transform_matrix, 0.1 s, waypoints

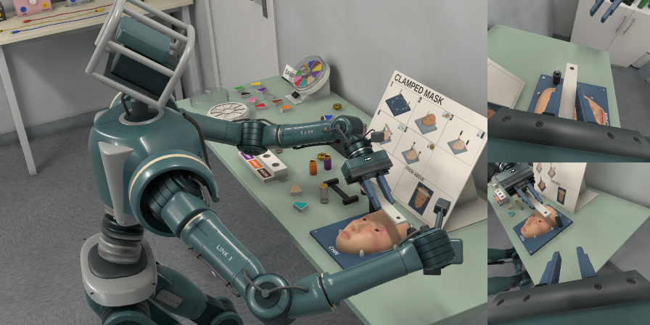R 521 -425 145, 35 71 -61, 90 -44 1, 31. L 542 -163 112, 9 -78 -62, -99 -11 0, 25. Base. Camera -66 -1487 1024, 18 86 -47, 96 -26 -11
right matrix: 0.263 0.900 0.348 0.521 0.554 -0.436 0.709 -0.425 0.790 0.007 -0.614 0.145; gripper: 0.031
left matrix: 0.071 -0.994 0.088 0.542 -0.619 -0.113 -0.777 -0.163 0.782 0.001 -0.623 0.112; gripper: 0.025
base: 0.000 0.000 0.000

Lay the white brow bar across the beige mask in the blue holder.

right matrix: 0.262 0.902 0.342 0.520 0.557 -0.431 0.710 -0.426 0.788 0.004 -0.615 0.146
left matrix: 0.069 -0.993 0.096 0.562 -0.567 -0.118 -0.815 -0.163 0.821 0.002 -0.571 0.102; gripper: 0.000
